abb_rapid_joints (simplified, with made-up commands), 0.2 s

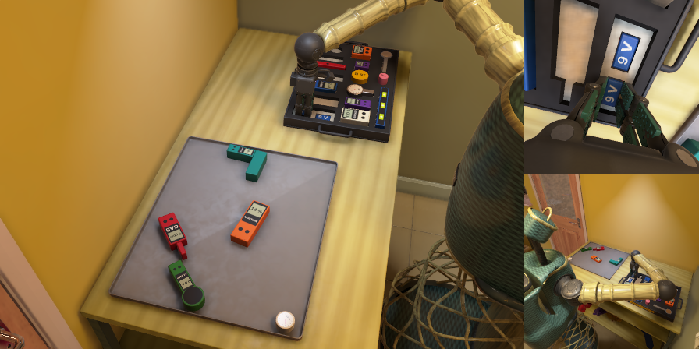R joints 101 58 70 113 91 78 -135, 677 -289 846, 0 0 -100, -15 99 0, 25. Torso joints 579. Base. Camera 326 936 1899, 26 -63 -73, -93 -38 0
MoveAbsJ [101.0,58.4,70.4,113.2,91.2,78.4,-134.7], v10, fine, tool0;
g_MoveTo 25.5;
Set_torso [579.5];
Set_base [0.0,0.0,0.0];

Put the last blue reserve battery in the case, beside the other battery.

MoveAbsJ [100.8,58.3,70.3,113.3,91.0,78.1,-134.5], v20, fine, tool0;
g_MoveTo 20.6;
Set_base [-0.1,0.0,0.0];
